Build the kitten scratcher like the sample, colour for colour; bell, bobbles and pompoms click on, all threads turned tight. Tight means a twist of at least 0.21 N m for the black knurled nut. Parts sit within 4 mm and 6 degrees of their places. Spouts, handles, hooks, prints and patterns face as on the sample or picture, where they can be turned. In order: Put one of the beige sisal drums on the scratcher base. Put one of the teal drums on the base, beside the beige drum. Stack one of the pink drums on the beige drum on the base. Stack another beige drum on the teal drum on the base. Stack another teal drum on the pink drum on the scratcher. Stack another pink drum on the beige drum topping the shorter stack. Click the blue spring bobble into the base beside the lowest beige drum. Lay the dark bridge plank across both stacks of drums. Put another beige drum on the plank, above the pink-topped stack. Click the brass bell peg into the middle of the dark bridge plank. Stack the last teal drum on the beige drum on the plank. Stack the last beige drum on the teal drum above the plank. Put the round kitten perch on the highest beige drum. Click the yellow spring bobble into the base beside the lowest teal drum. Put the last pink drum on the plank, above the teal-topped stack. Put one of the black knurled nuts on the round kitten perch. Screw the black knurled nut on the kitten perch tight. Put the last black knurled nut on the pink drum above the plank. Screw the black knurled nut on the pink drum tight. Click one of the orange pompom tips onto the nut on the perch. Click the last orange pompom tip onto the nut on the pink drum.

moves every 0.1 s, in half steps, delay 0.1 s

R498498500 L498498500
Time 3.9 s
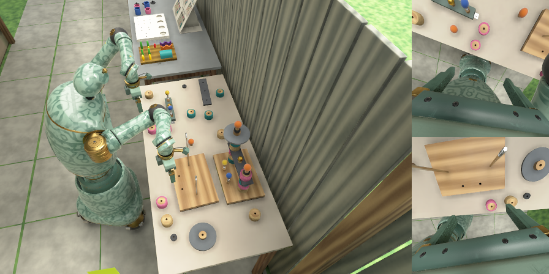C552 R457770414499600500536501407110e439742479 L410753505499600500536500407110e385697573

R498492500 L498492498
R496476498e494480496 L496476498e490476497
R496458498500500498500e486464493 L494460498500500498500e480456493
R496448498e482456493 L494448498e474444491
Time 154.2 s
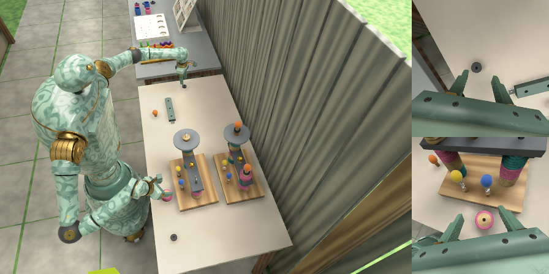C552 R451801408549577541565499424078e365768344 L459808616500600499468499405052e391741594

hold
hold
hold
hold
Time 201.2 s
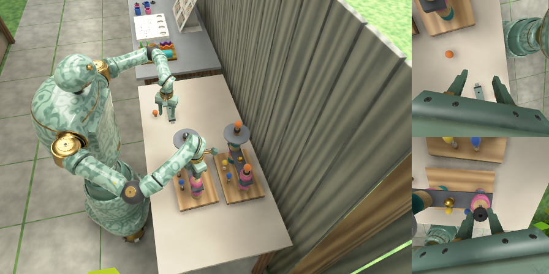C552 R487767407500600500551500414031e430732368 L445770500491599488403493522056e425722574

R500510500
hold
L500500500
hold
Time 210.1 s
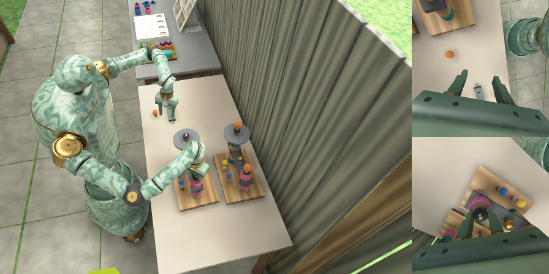C552 R487775407500600501420499560031e429742370 L445770500491599488403493522056e425722574

R500500500500616500500
R500500500500616500500
R500500500500614500500
R500500500500612500500
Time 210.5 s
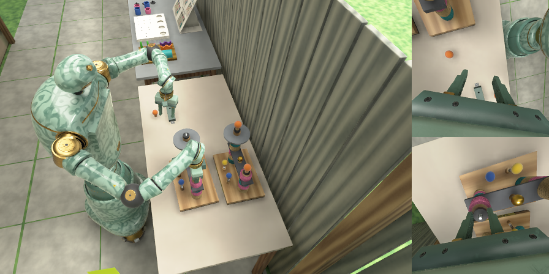C552 R487775407500600501490499599031e429737367 L445770500491599488403493522056e425722574

R500500500500612500500
R500500498500614500500
R500500498500614500500
R500500498500612500500
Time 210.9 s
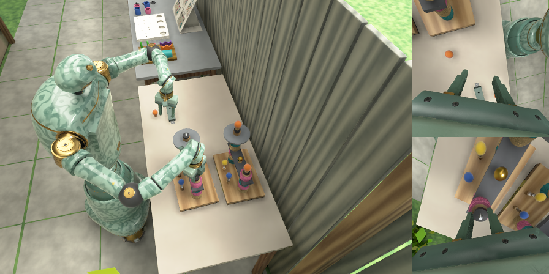C552 R487775408501600501566499575031e429731365 L445770500491599488403493522056e425722574

R500500498500612500500
R500500498498614500500
R500500498498616500500
R498500496500612500500
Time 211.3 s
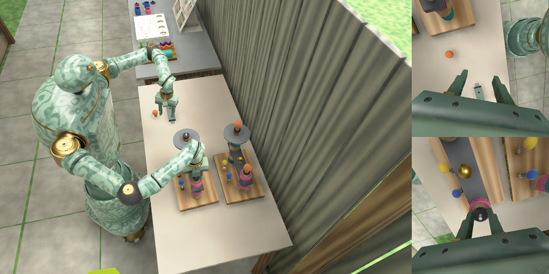C552 R488775408501600500600499503031e430726364 L445770500491599488403493522056e425722574

R498500496500614500500
R498500496498614500500
R498500496498614500500
R496500496500614502500
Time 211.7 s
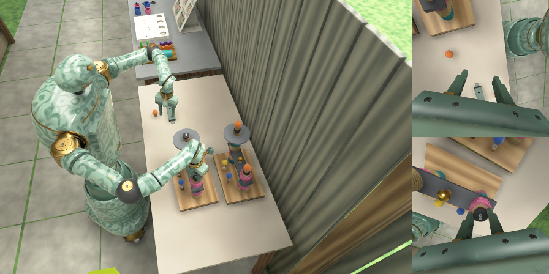C552 R488775408501600500571499429031e430721364 L445770500491599488403493522056e425722574

R496500496500614502500
R496500498498614502500
R496500498500614502500
R496500498500612500500
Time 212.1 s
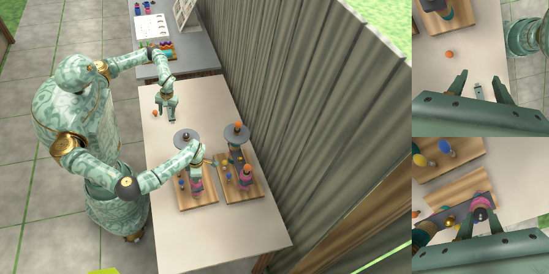C552 R488775408500600500495500400031e430717364 L445770500491599488403493522056e425722574

R494500498498612500500
R494500498500614502500
R494500500500614502500
R496500500500612502500
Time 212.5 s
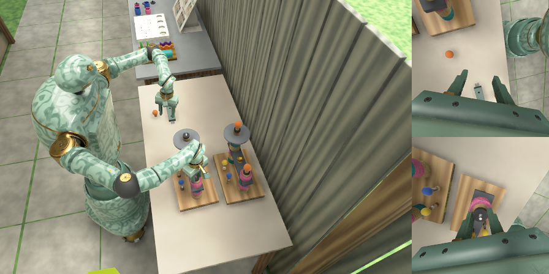C552 R488775408500600501423501436031e430712364 L445770500491599488403493522056e425722574

R496500500500604500500
R496500500500568500500
hold
R496500500500504502500
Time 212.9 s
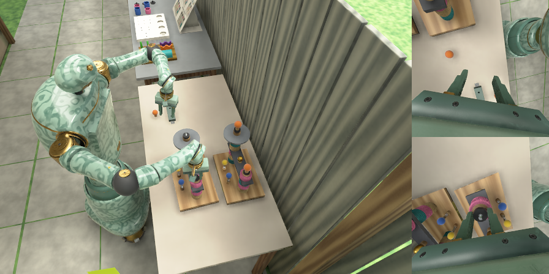C552 R488775408501600501400501490031e430708365 L445770500491599488403493522056e425722574

hold
hold
R496500500500496500510
R496500500500488500500
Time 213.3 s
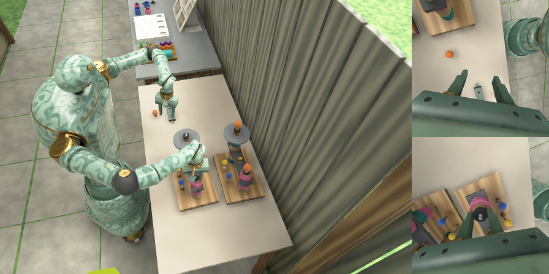C552 R488775408501600501400501491033e430707365 L445770500491599488403493522056e425722574

R498498500500452502500
R500498502498412502500
R500498502500392500500
R498498500500390500500
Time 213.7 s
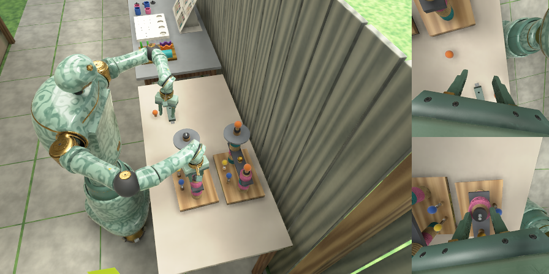C552 R488775408500600501413500450041e430710365 L445770500491599488403493522056e425722574

R498498498500388500500
R498500500500388500500
R500500500500390500500
R500500500500390500500
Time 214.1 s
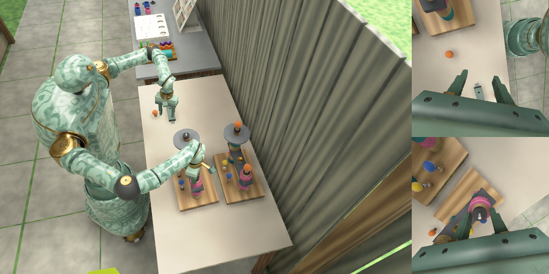C552 R487775408500600500476500403041e430715364 L445770500491599488403493522056e425722574

R500498500500388500500
R500498500500390498500
R498498500500390500500
R498500500500390500500
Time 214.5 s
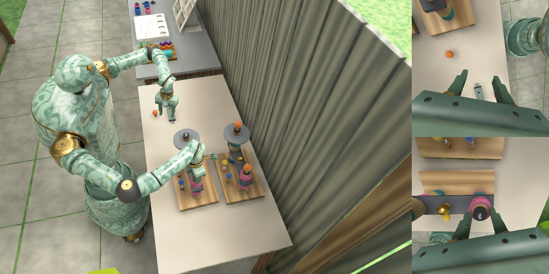C552 R488775407501600500553500415041e430720364 L445770500491599488403493522056e425722574

R500500502500390500500
R500500502500390500500
R498498502500388500500
R498498500500390498500
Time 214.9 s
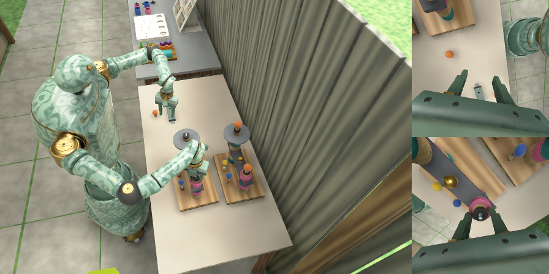C552 R488775407501600500598499480041e430725364 L445770500491599488403493522056e425722574

R500498500500390498500
R500500498500388500500
R500500500500388500500
R498498500500390500500
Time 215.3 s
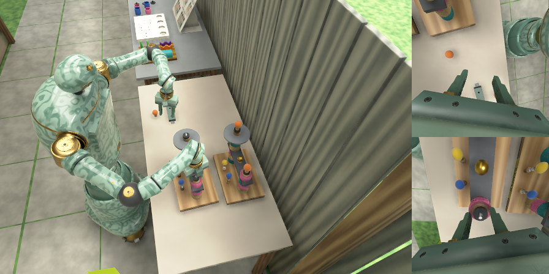C552 R487775407501600501582499557041e429729364 L445770500491599488403493522056e425722574

R498498502500390498500
R498498502500388498500
R498500500500388500500
R500500500498390500500
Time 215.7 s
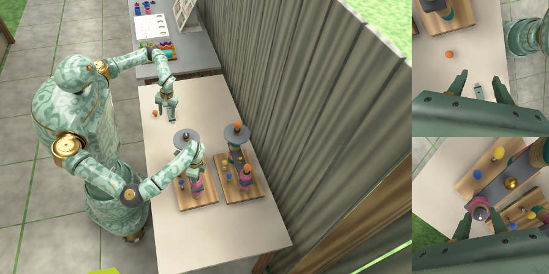C552 R487775407501600502516498599041e429734366 L445770500491599488403493522056e425722574

R500498500500388500500
R498498500500388500500
R498498500500388498500
R498500500500396498479e499528516
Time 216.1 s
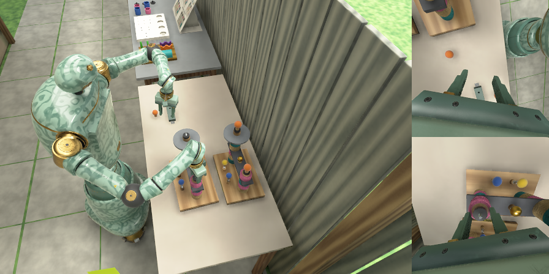C552 R487775407500600501440499580041e429738368 L445770500491599488403493522056e425722574

R500500500500436500500
R500500500500486500500
R498500502500544500500
R498500502500588500500
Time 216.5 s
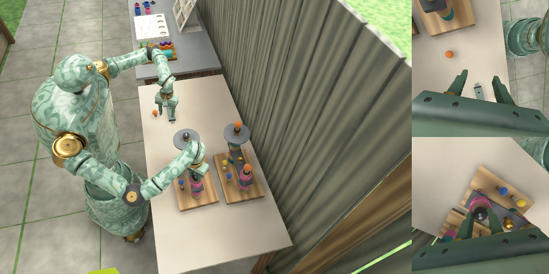C552 R487775407500600501417500556031e429742370 L445770500491599488403493522056e425722574

R498500502500612500500
R500500502500614500500
R500500502500614500500
R500500500500614500500
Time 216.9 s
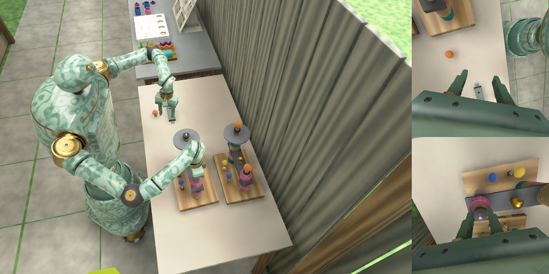C552 R487775407501600501481499598031e429737367 L445770500491599488403493522056e425722574

R500500500502612500500
R500500500502614500500
R500500500500614500500
R500500500500612500500
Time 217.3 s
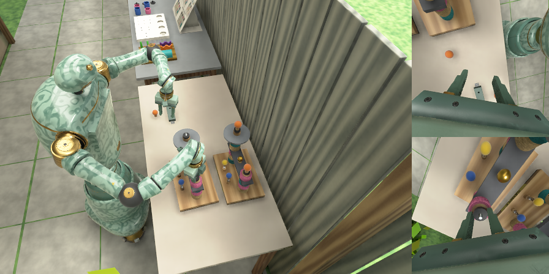C552 R487774407501600501558499581031e429731365 L445770500491599488403493522056e425722574

R500500500502614500500
R498500500500612500500e500486496
R498500500500612500500
R498500500500614500500
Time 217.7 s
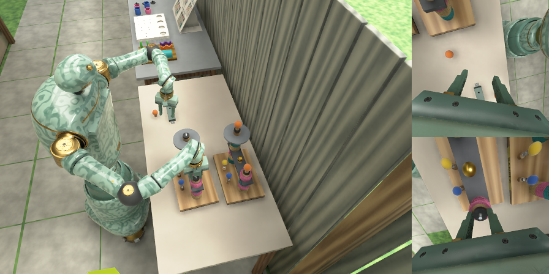C552 R488774408501600500599499513031e430727364 L445770500491599488403493522056e425722574

R498500500500614500500
R498500498500614500500
R498500498500614500500
R496500500500616500500
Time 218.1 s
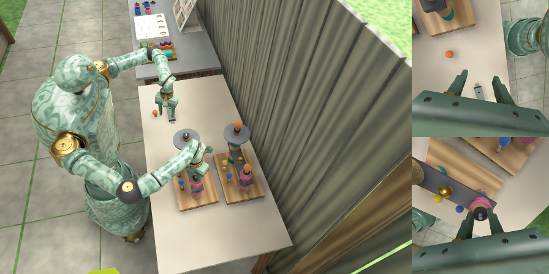C552 R488774408501600500577499436031e430723364 L445770500491599488403493522056e425722574

R496500500500614500500
R496500500500614500500
R496500500500614500500
R496502500500614500500
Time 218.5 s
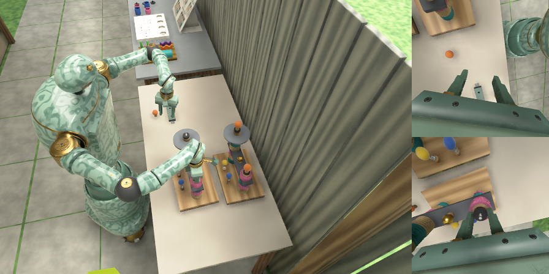C552 R488774408501600500505500400031e430718364 L445770500491599488403493522056e425722574

R496502500500614502500
R496502500500614502500
R496502500500612500500
R496502500500612500500
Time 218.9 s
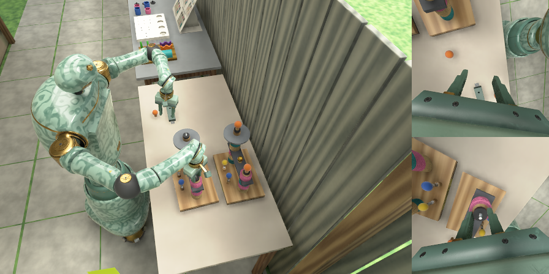C552 R488774408500600501430501429031e430713364 L445770500491599488403493522056e425722574

R496502502500614500500
R496502502500606500500
R496502502500566500500
R496500502500526500500
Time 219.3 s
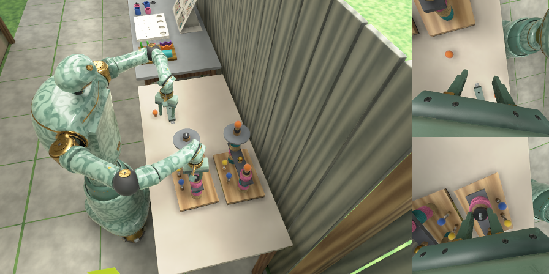C552 R488774408500600501400500497031e430708365 L445770500491599488403493522056e425722574

hold
hold
R498498500500500500500
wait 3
R498500500500496500510
R496500502500486500500
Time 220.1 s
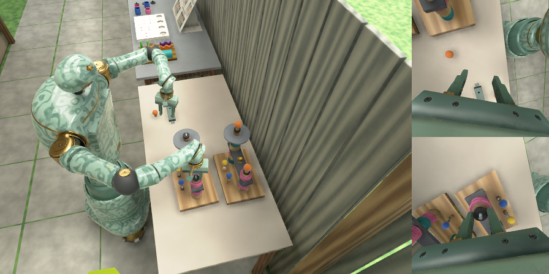C552 R488774408500600501400500503031e430707365 L445770500491599488403493522056e425722574

R496500502500450500500
R498500500500412500500
R500500500500392500500
R500498500500388500500
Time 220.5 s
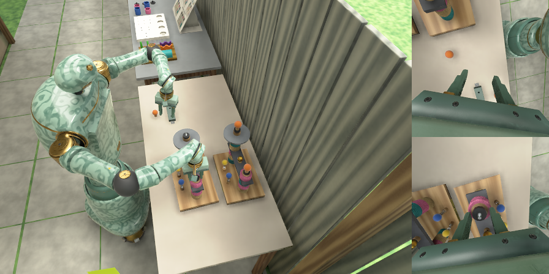C552 R487775408500600501405501469041e430709365 L445770500491599488403493522056e425722574

R500498500500388500500
R500498498500386500500
R500500498500388500500
R498500500500388500500
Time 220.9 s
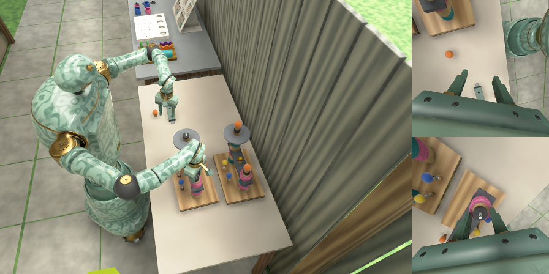C552 R487774408500600500458500409041e430715364 L445770500491599488403493522056e425722574

R498498500500386500500
R500498500500388500500
R500498500500388500500
R500500502498388500500
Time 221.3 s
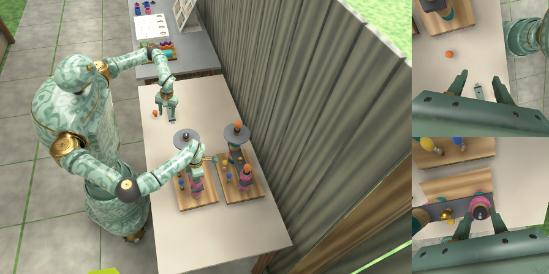C552 R487774407501600500537500407041e430720364 L445770500491599488403493522056e425722574

R500498500498388498500
R498498500500388500500
R498500500500386500500
R500500500500388500500
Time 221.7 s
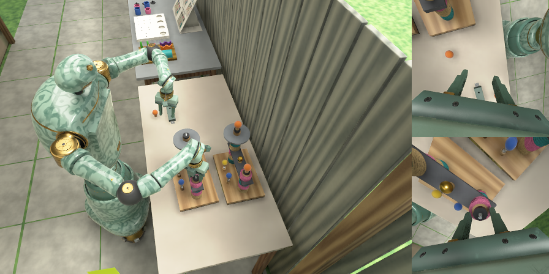C552 R487774407501600500593499464041e430725364 L445770500491599488403493522056e425722574

R500498500500386500500
R498498500500388500500
R498500500500386500500
R498500502500386498500
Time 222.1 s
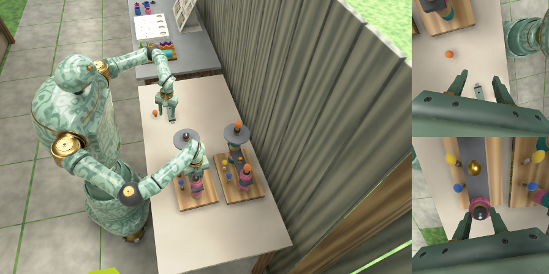C552 R487774407501600501590499543041e429729365 L445770500491599488403493522056e425722574

R500498502500388498500
R500498500500386500500
R500498500500386500500
R498500500500388500500
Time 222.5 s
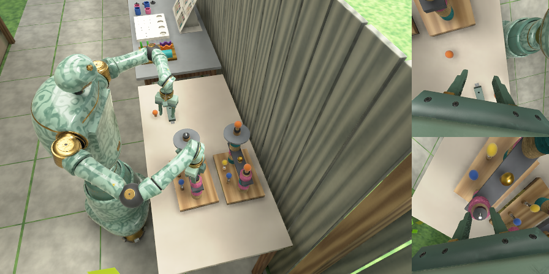C552 R487774407501600501529498596041e429734366 L445770500491599488403493522056e425722574

R498498500500388498500
R498498500500386500500
R500498500500388500500
R500500500500396500479
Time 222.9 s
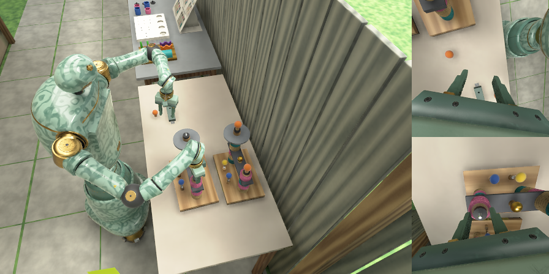C552 R487774407500600502450499587041e429739368 L445770500491599488403493522056e425722574

R498500500500434500500
R498498500500484500500
R498498500500544500500
R498500500500588500500e499486490
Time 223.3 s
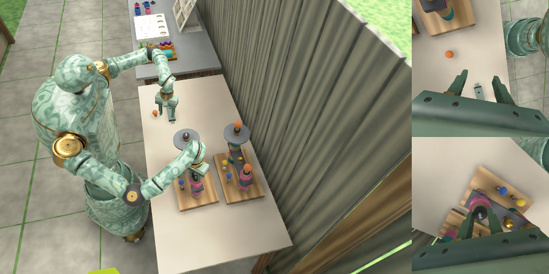C552 R487774407499600501416499554030e429741370 L445770500491599488403493522056e425722574

R498500500500608500500
R498500500500614500500
R498500500500614500500
R498500500500614500500
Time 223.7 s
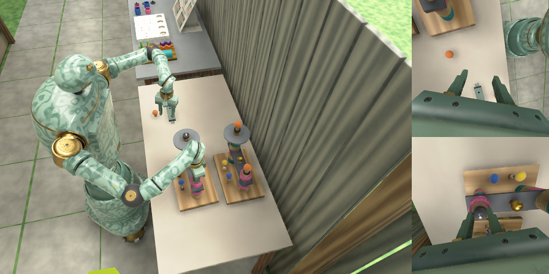C552 R487774407501600502471499596030e429737367 L445770500491599488403493522056e425722574

R498500500500612502500
R498500500500614502500
R498500500500614500500
R498500500500612500500
